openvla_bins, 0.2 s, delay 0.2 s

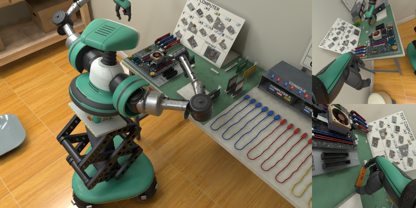R 173 -188 1598, 27 67 69, 13 -74 66, 45, tips 15 5 125, 15 86 126, 7 45 63, -10 41 57, -22 41 52. L -194 -524 1751, 1 68 74, -94 -25 23, 28, tips 15 -17 124, 15 -77 126, 7 -43 74, -10 -40 66, -21 -39 59. Base. Camera 1964, -1 -67 -74

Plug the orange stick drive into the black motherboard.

92 117 129 125 107 104 80 128 128 128 128 128 128 128 128 128 128 128 128 128 128 128 128 128 128 128 128 128 75 128 128 128 128 128 128 128 128 128 128 128 128 128 128 128 128 128 128
